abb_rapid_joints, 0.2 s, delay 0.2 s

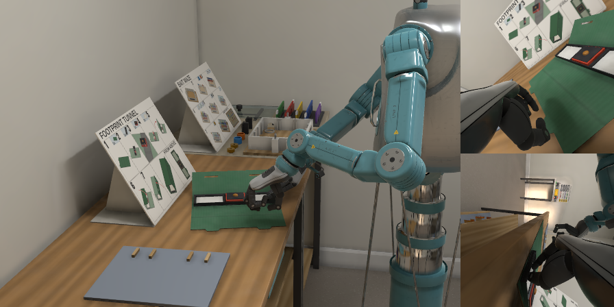R joints 40 5 -82 73 15 -12 -36, 424 166 18, 72 34 -61, -34 93 11, 0, tips 14 36 124, 16 58 126, 6 44 74. L joints -10 42 -9 121 7 -71 54, 379 358 45, 0 0 -100, -91 -41 0, 9, tips 18 -29 106, 18 -62 108, 6 -43 73. Torso joints 372. Base. Camera -154 1827 733, 37 -87 -32, -92 -38 -3
T_ROB_R: MoveAbsJ [39.6,5.1,-82.4,72.8,14.5,-11.7,-36.3], vmax, fine, tool0;
T_ROB_R: g_MoveTo 0.1;
T_ROB_R: Set_thumb [14.0,35.8,123.9];
T_ROB_R: Set_index [15.7,58.2,125.6];
T_ROB_R: Set_middle [6.3,43.5,74.1];
T_ROB_L: MoveAbsJ [-9.8,41.5,-9.2,120.7,7.1,-70.8,54.4], vmax, fine, tool0;
T_ROB_L: g_MoveTo 8.6;
T_ROB_L: Set_thumb [17.5,-29.0,106.4];
T_ROB_L: Set_index [18.3,-62.3,108.1];
T_ROB_L: Set_middle [6.4,-43.0,72.8];
Set_torso [371.7];
Set_base [0.0,0.0,0.0];

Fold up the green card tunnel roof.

T_ROB_R: MoveAbsJ [39.5,5.2,-82.3,73.0,14.4,-11.8,-36.3], vmax, fine, tool0;
T_ROB_R: g_MoveTo 2.9;
T_ROB_R: Set_thumb [22.4,32.7,125.4];
T_ROB_R: Set_index [15.1,58.0,125.5];
T_ROB_R: Set_middle [6.2,43.6,74.5];
T_ROB_L: MoveAbsJ [-9.7,41.5,-9.2,120.7,7.2,-70.9,54.3], vmax, fine, tool0;
T_ROB_L: g_MoveTo 4.5;
T_ROB_L: Set_thumb [17.5,-33.1,104.9];
T_ROB_L: Set_index [18.1,-58.8,106.0];
T_ROB_L: Set_middle [5.9,-43.4,72.4];
